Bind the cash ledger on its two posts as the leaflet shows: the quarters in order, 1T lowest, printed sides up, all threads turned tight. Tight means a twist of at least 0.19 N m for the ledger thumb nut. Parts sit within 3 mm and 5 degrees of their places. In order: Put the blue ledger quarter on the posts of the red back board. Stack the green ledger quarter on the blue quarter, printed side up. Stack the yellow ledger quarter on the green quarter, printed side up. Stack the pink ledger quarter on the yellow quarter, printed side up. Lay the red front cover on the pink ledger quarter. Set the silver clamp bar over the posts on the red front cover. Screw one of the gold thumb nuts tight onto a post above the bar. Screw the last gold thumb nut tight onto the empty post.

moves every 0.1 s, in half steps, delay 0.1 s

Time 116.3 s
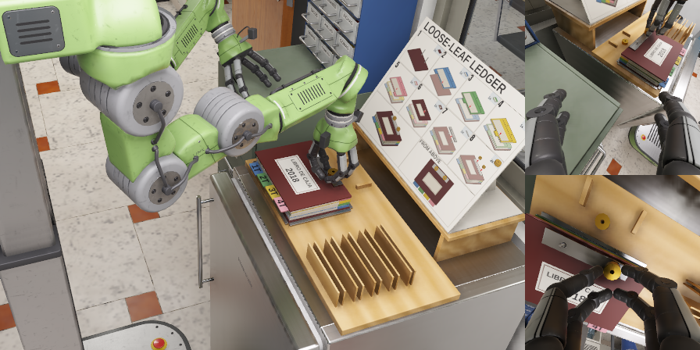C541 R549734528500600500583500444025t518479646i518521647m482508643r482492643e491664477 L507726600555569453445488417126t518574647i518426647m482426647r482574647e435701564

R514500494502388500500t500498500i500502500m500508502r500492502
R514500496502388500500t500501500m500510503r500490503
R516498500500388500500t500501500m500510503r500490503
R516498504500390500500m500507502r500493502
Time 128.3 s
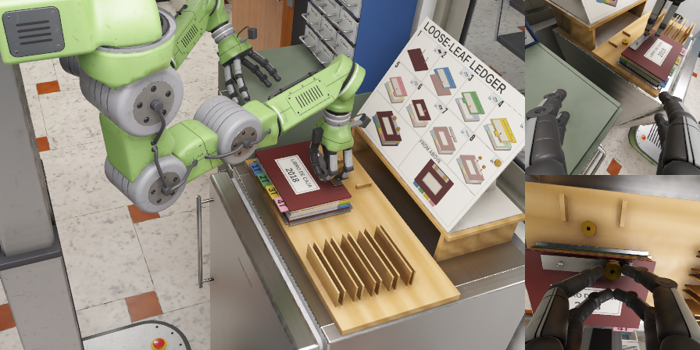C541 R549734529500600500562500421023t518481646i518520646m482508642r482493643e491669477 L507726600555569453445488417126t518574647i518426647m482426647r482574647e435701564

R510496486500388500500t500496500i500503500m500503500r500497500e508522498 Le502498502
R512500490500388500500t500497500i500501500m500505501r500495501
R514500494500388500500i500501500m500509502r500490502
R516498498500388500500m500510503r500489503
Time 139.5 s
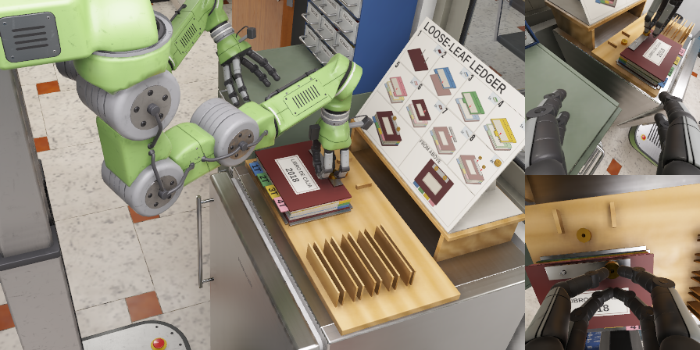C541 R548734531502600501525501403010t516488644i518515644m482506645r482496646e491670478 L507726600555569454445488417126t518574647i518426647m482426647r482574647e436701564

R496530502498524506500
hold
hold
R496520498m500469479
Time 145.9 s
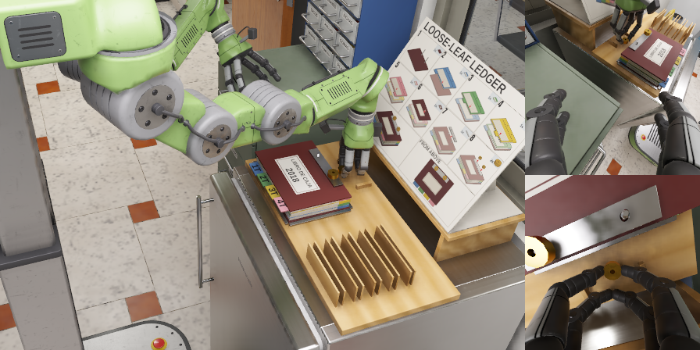C541 R565744548500600500497500600019t519483646i518518646m482505642r482494642e509671495 L507726600555569453445488417126t518574647i518426647m482426647r482574647e435701564

R496436502500468500500e502486504
R492438504500452502500e498482506
R486452506500438502500e500488508
R482472510500432500500e492496508
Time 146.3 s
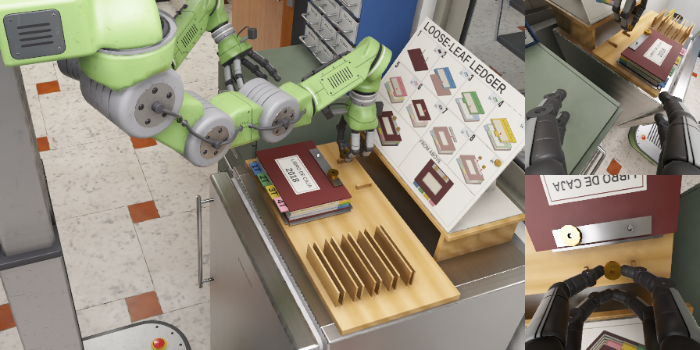C541 R564732549500600500462500593019t519483646i518518646m482505642r482494642e508670496 L507726600555569453445488417126t518574647i518426647m482426647r482574647e435701564

R476490510500428500500e490506506
R470496510500428500500e488512504
R470498508500428500500e486514502
R470498506500428500500e486514502
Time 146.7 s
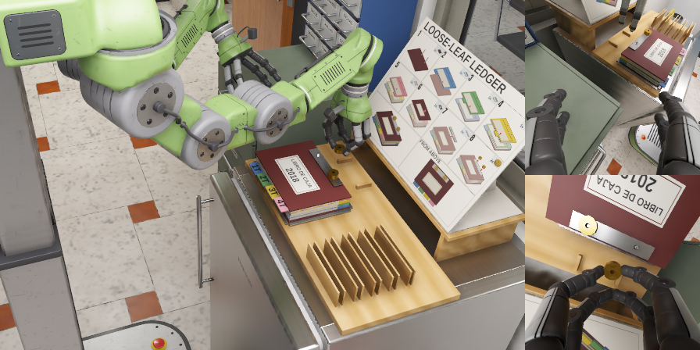C541 R559730552500600500424500565019t519483646i518518646m482505642r482494642e505672496 L507726600555569453445488417126t518574647i518426647m482426647r482574647e435701564

R468500504500428502500e486516502 Le502498502
R468498504500428500500
R468500502500428500500
R468500502500428500500
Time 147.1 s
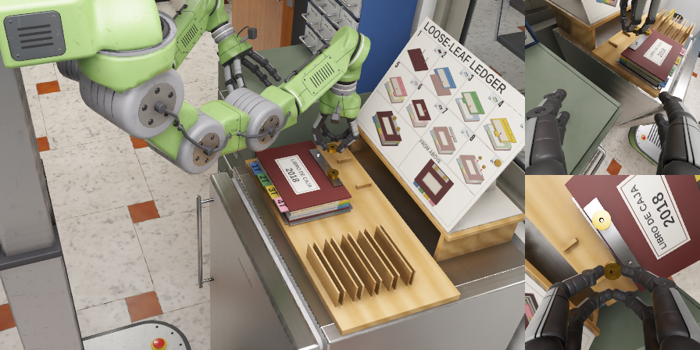C541 R553731554500600500401500515019t519483646i518518646m482505642r482494642e501676496 L507726600555569453445488417126t518574647i518426647m482426647r482574647e435701564

R466500500500428500500
R468498496500428500500
R468498496500430502500
R468500496500430502500
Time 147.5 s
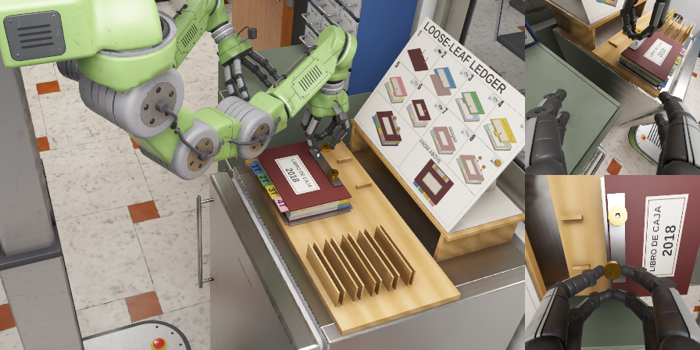C541 R545731554500600500411500455019t519483646i518518646m482505642r482494642e496681495 L507726600555569453445488417126t518574647i518426647m482426647r482574647e435701564

R470500494500428500500
R472498492500428500500
R472500492500430500500
R476500492500436500500
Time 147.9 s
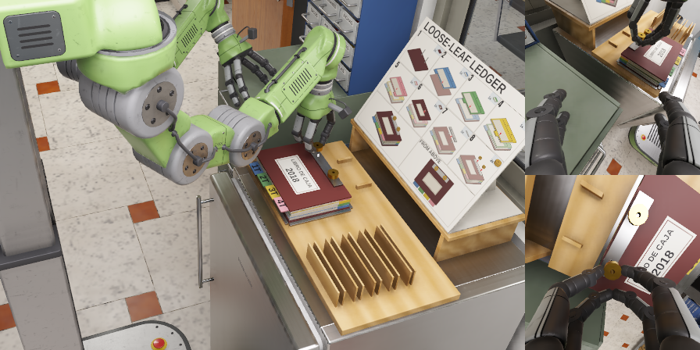C541 R539731553500600500442500419019t519483646i518518646m482505642r482494642e493684493 L507726600555569453445488417126t518574647i518426647m482426647r482574647e435701564

R480498492500444500500
R486498494500458500500
R490500496500474502500
hold
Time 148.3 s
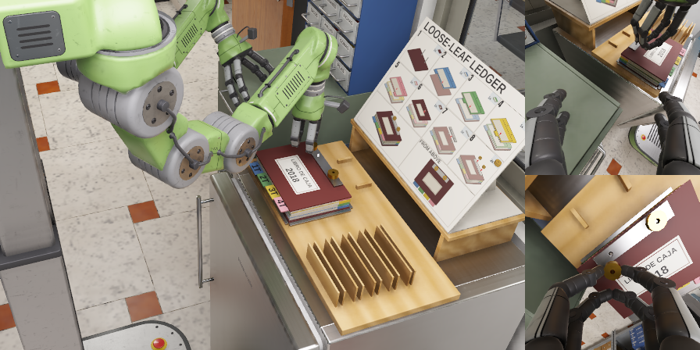C541 R535731552500600500478500403019t519483646i518518646m482505642r482494642e491687492 L507726600555569453445488417126t518574647i518426647m482426647r482574647e435701564

R498498496500498500500
hold
hold
R502498496500496500500
R504500494500490500500
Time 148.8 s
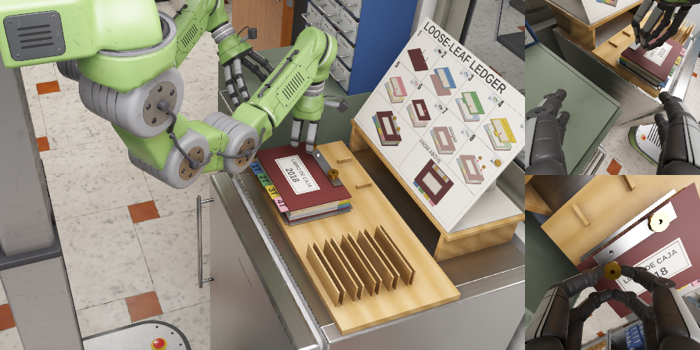C541 R535731552500600500479500402019t519483646i518518646m482505642r482494642e491687492 L507726600555569453445488417126t518574647i518426647m482426647r482574647e435701564

R506500494500488500500
R508500494500488500500
R510500494500488500500
R508500494500486500500
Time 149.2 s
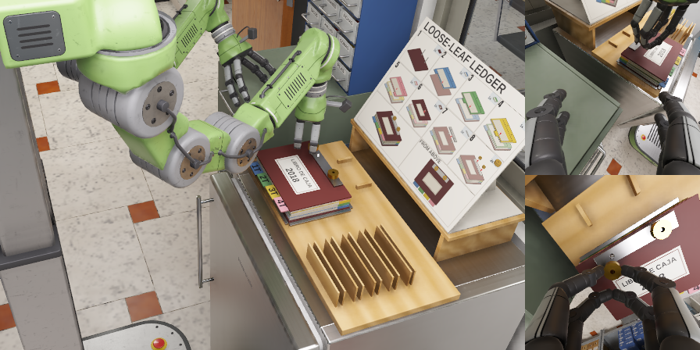C541 R537732552499600500488500401019t519483646i518518646m482505642r482494642e492687492 L507726600555569453445488417126t518574647i518426647m482426647r482574647e435701564

R508500494500486498500
R508500494500486498500
R506500494502488500500
R504500494502490500500
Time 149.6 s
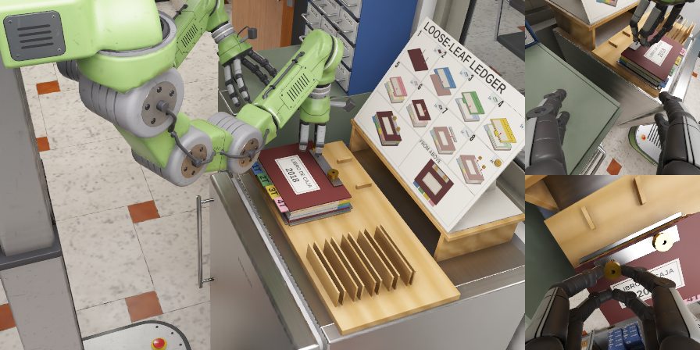C541 R539732551500600499499499400019t519483646i518518646m482505642r482494642e493687492 L507726600555569453445488417126t518574647i518426647m482426647r482574647e435701564

R502504496500492500500
R502508496
R500512496
R498510496
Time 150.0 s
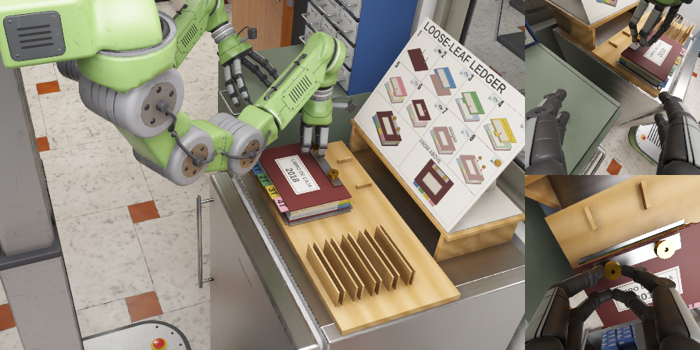C541 R540733550500600500503500400019t519483646i518518646m482505642r482494642e493687492 L507726600555569453445488417126t518574647i518426647m482426647r482574647e435701564

R498506498
hold
hold
hold
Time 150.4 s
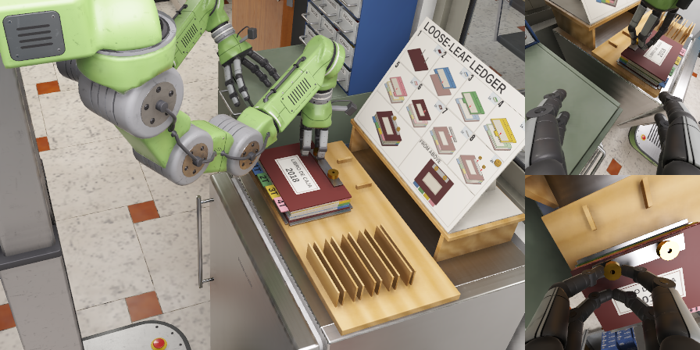C541 R540735550500600500503500400019t519483646i518518646m482505642r482494642e493688491 L507726600555569453445488417126t518574647i518426647m482426647r482574647e435701564

R500498504500546500500t500518492i500472487m500487493r500514493
R502498512500594500500t500520491i500469486m500485492r500516492
R506498514500610500500i500469485r500516491
R508498512500610500500m500484491
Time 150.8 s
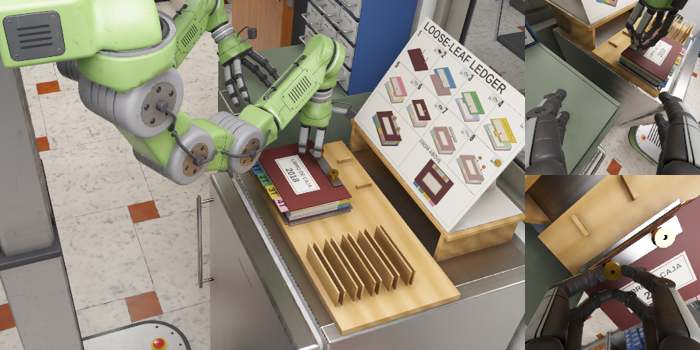C541 R540735552500600500469500405019t519483646i518518646m482505642r482494642e493686493 L507726600555569453445488417126t518574647i518426647m482426647r482574647e435701564

R512498510500610498500
R514498508500610498500
R514498504502610500500
R516498500502610500500
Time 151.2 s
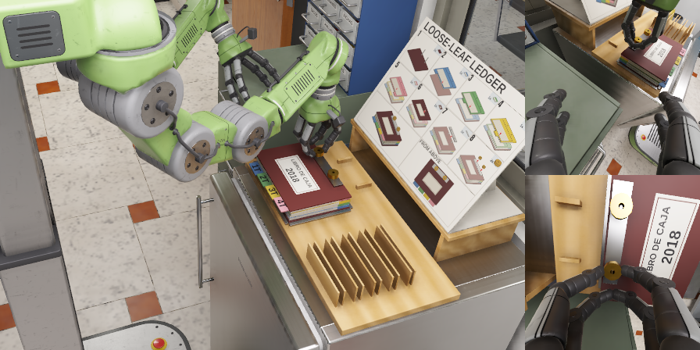C541 R543735555500600499408500460019t519483646i518518646m482505642r482494642e495682495 L507726600555569453445488417126t518574647i518426647m482426647r482574647e435701564

R516498498500610500500
R516498494500610500500
R514498490500610498500
R512498488500610498500
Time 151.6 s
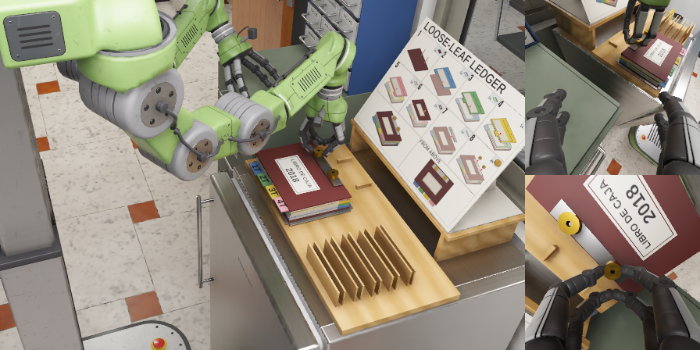C541 R547735555500600500414500550019t519483646i518518646m482505642r482494642e497677495 L507726600555569453445488417126t518574647i518426647m482426647r482574647e435701564

R510498486500610500500
R508498484500610500500
R504498482500610500500
R500498482502610500500
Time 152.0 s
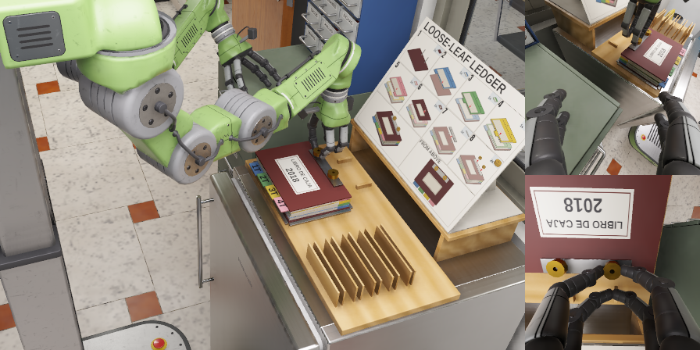C541 R549735552500600500469500595019t519483646i518517646m482505642r482495642e498675494 L507726600555569453445488417126t518574647i518426647m482426647r482574647e435701564

R496498482500610500500
R494498482500610500500
R490498484500612500500
R488498486500612500500
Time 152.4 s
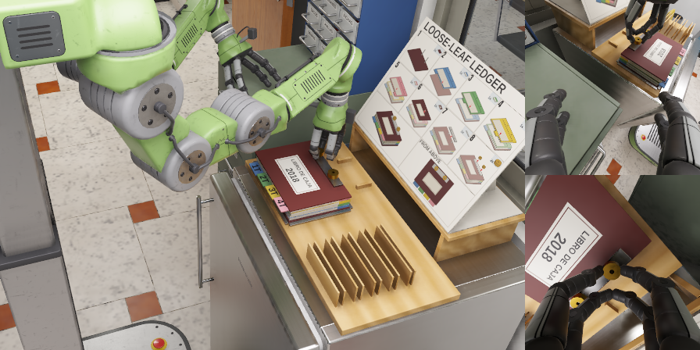C541 R549735548500600500550500587019t519482646i518517646m482505642r482495642e497673491 L507726600555569453445488417126t518574647i518426647m482426647r482574647e435701564

R486498490500610500500
R484498492500610500500
R482498496500610500500
R482498500500610500500
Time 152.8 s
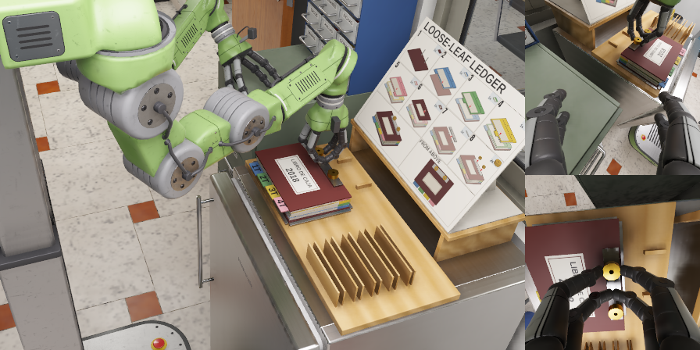C541 R546735546500600500598500520019t519482646i518517646m482505642r482495642e494671488 L507726600555569453445488417126t518574647i518426647m482426647r482574647e435701564

R482498502500610500500
R484498506500612500500t500517493i500477490m500488494r500512494
R486498510500612500500t500506498i500492497m500496498r500504498
R490498510500596500500t500499500i500501500m500501500r500499500
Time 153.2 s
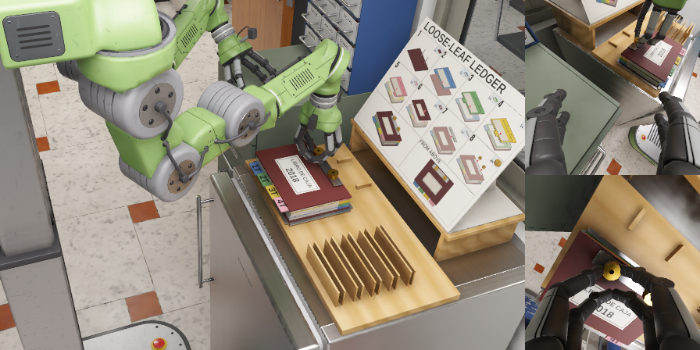C541 R542735547500600500573500432019t518482646i518517646m482505642r482494642e492665489 L507726600555569453445488417126t518574647i518426647m482426647r482574647e435701564

R498496500500516500500t500498500i500501500m500501500r500499500
R506494490500432500500t500498500i500501500m500502500r500499500
R512496488500396500500t500498500i500501500m500502500r500498500
R512498488502390500500t500497500i500503500m500503500r500497500
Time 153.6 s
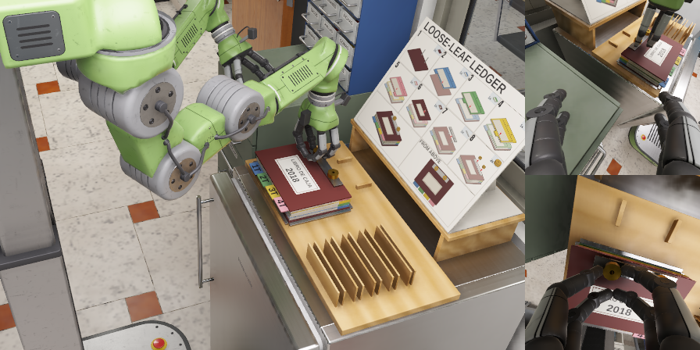C541 R542735548500600500571500429024t518480646i518520647m482507642r482492642e492665489 L507726600555569453445488417126t518574647i518426647m482426647r482574647e435701564

R514498492502388500500i500502500
R514498496500388500500i500502500m500507502r500493502
R516498500500388500500t500501500m500510503r500490503
R516500502500388500500t500501500i500501500m500510503r500490503
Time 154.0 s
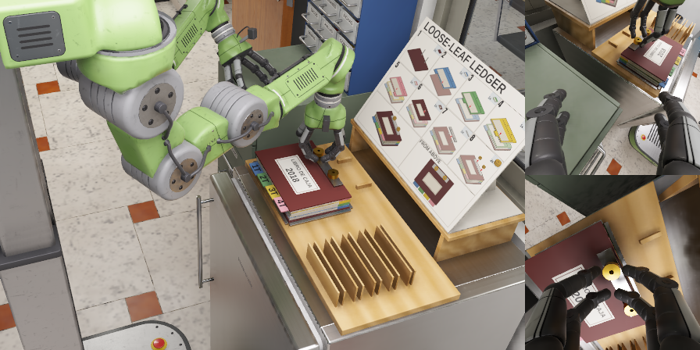C541 R545734546500600500600500506029t518477646i518522647m482511642r482489643e494668489 L507726600555569453445488417126t518574647i518426647m482426647r482574647e435701564

R514498504500388500500m500508503r500492502
R510498508502388500500m500505502
R508498512502390500500t500499500m500503501r500497501
R504498512502390500500
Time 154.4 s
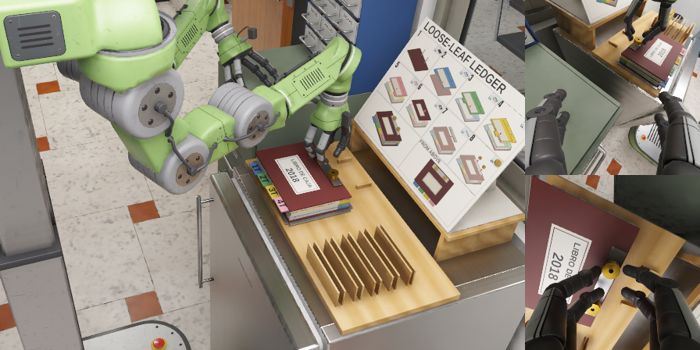C541 R549735548499600500553500585029t518478646i518523647m482521646r482479646e497670491 L507726600555569453445488417126t518574647i518426647m482426647r482574647e435701564

R500498514502388500500m500501500
R498498514500388498500
R496498514500388498500
R492498512502390500500
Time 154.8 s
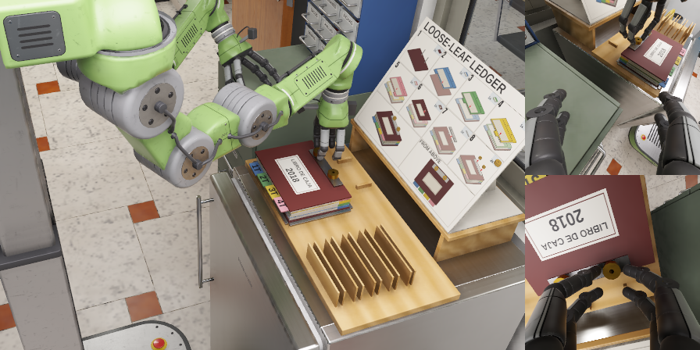C541 R549734551500600500481500598030t518477646i518523647m482522646r482477646e498671493 L507726600555569453445488417126t518574647i518426647m482426647r482574647e435701564

R488498510500390500500
R486498508500388500500
R484498506502388500500
R482498502502388500500
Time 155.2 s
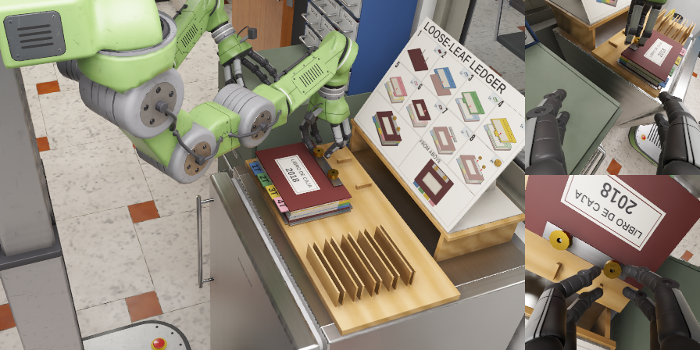C541 R547734555500600500414500551030t518477646i518523647m482523646r482477646e497673495 L507726600555569453445488417126t518574647i518426647m482426647r482574647e435701564

R482498498500390500500
R482500494500390500500
R482500492500388500500
R484500488500388500500t500502500i500497500m500498500r500502500
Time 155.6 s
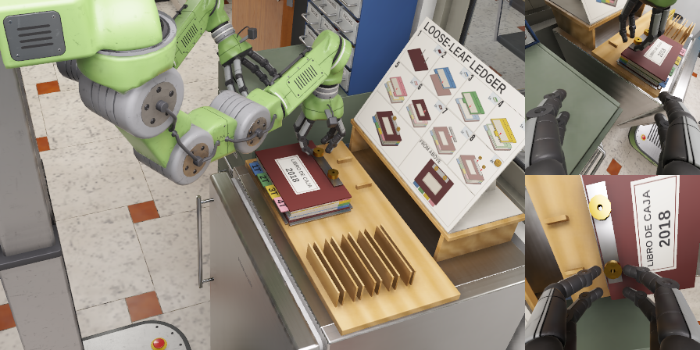C541 R543734555500600500409500459030t518477646i518523647m482523646r482477646e494678494 L507726600555569453445488417126t518574647i518426647m482426647r482574647e435701564

R486500486500390500500t500505500i500495500m500495500r500504500
R490502482500390500500i500495500r500504500
R494500482502388500500t500505500i500495500m500495500r500504500
R496500482500396500500t500505500i500500499m500495500r500504500
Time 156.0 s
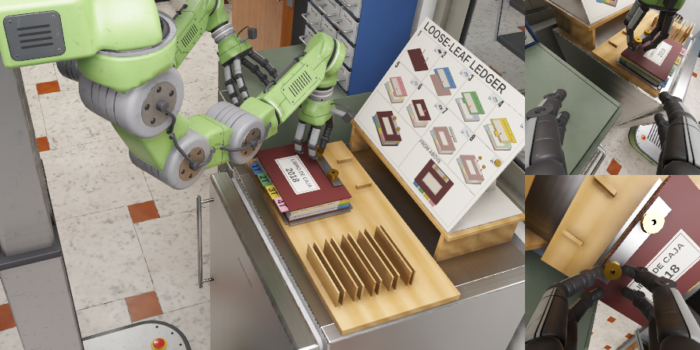C541 R541735552500600500460500408024t518481646i518520647m482519646r482480646e493682492 L507726600555569453445488417126t518574647i518426647m482426647r482574647e435701564

R496500488500436500500t500499500i500500499r500504500
R498498494500478500500t500505498i500492497m500495498r500505498
Rt500512495i500479492m500485493r500516493e508524508
Rt500521491i500469486m500475487r500525487e508522508
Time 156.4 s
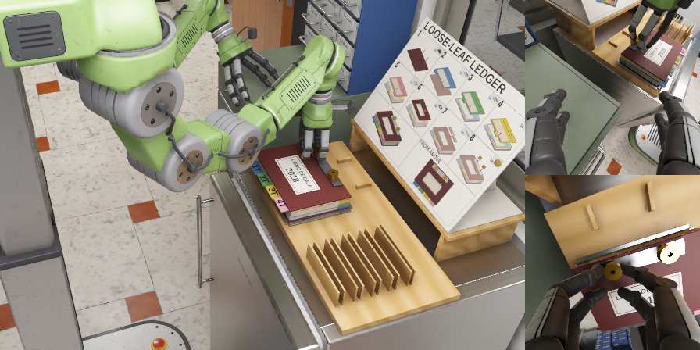C541 R540735550500600500509500400023t518481647i518520646m482514646r482485646e492685491 L507726600555569453445488417126t518574647i518426647m482426647r482574647e435701564

Rt500522490i500468485m500477488r500523488e506506506
Rt500523490i500468485
R500498500500508500500
R500498506500548500500
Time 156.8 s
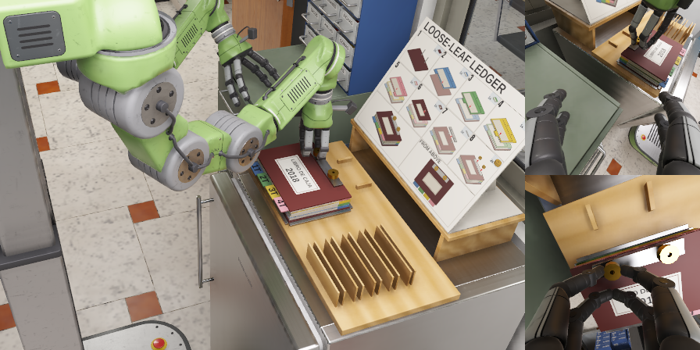C541 R540735550500600500509500400019t518483646i518518646m482505642r482494642e492685491 L507726600555569453445488417126t518574647i518426647m482426647r482574647e435701564

R502498512500590500500r500517491
R504498514500608500500
R508498512500612500500e510484510
R510498510500612500500t500520491i500469485m500484492r500516492e510486512
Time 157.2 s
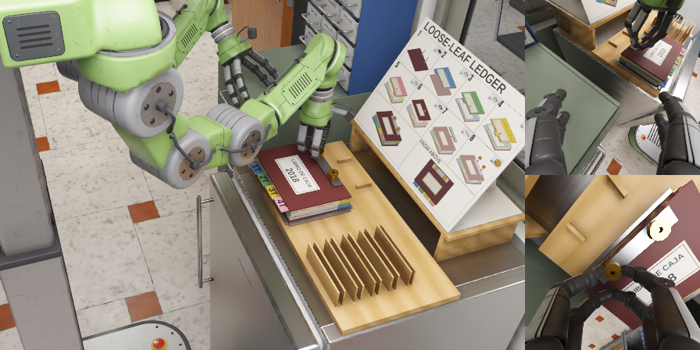C541 R541735553500600499445499417019t518484646i518519647m482505642r482494642e494681493 L507726600555569453445488417126t518574647i518426647m482426647r482574647e435701564

R512498508500612498500
R514498504500612498500
R516496502502612500500i500470486m500485492r500515492
R516496498502612500500t500519491
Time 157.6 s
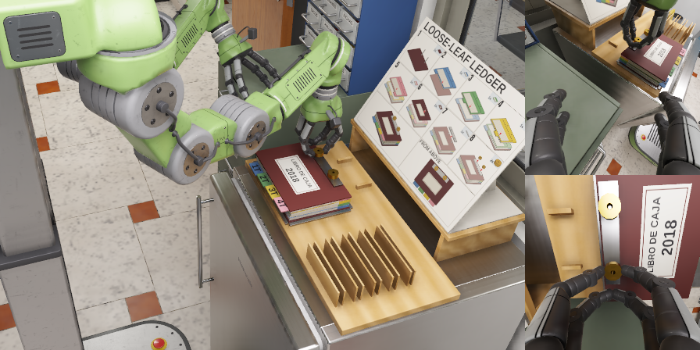C541 R544735555500600499403500476019t518484646i518518647m482505642r482494642e495678495 L507726600555569453445488417126t518574647i518426647m482426647r482574647e435701564

R516498496500614500500i500471487r500514493
R514498492500614500500m500486493
R512496490500612498500t500519492
R510498486500612498500
